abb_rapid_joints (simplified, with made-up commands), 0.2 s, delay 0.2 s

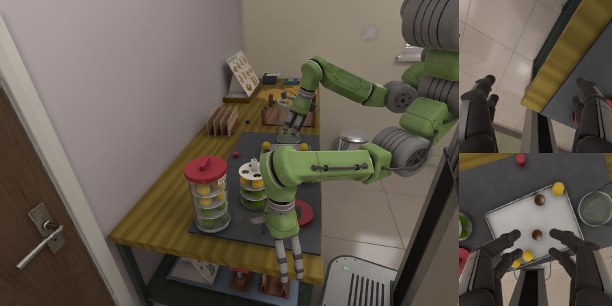R joints -20 -32 60 89 130 127 -115, 444 -89 173, 28 1 -96, -4 -100 -2, 46, tips 18 -31 147, 18 31 146, -18 31 147, -18 -31 146. L joints 45 -29 57 75 134 129 -142, 319 436 88, 0 0 -100, 64 -76 0, 126, tips 18 74 147, 18 -74 147, -18 -74 147, -18 74 147. Torso joints 837. Base. Camera 184 861 632, 45 -74 -50, -88 -47 -8
T_ROB_R: MoveAbsJ [-19.8,-31.5,59.5,89.0,129.9,126.8,-114.7], v10, fine, tool0;
T_ROB_R: g_MoveTo 46.0;
T_ROB_R: Set_thumb [18.4,-31.2,146.6];
T_ROB_R: Set_index [18.4,30.8,146.5];
T_ROB_R: Set_middle [-18.4,30.8,146.8];
T_ROB_R: Set_ring [-18.4,-30.9,146.5];
T_ROB_L: MoveAbsJ [45.3,-28.9,57.3,74.7,133.6,129.5,-141.8], v10, fine, tool0;
T_ROB_L: g_MoveTo 126.1;
T_ROB_L: Set_thumb [18.4,74.0,146.6];
T_ROB_L: Set_index [18.4,-74.1,146.5];
T_ROB_L: Set_middle [-18.4,-74.1,146.5];
T_ROB_L: Set_ring [-18.4,74.1,146.5];
Set_torso [837.3];
Set_base [0.0,0.0,0.0];

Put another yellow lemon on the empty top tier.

T_ROB_R: MoveAbsJ [-24.0,-27.8,53.9,80.1,131.5,131.4,-106.6], v300, fine, tool0;
T_ROB_R: g_MoveTo 45.9;
T_ROB_R: Set_thumb [18.4,-30.8,146.5];
T_ROB_R: Set_index [18.4,31.0,146.4];
T_ROB_R: Set_middle [-18.4,31.0,146.7];
T_ROB_R: Set_ring [-18.4,-31.6,146.4];
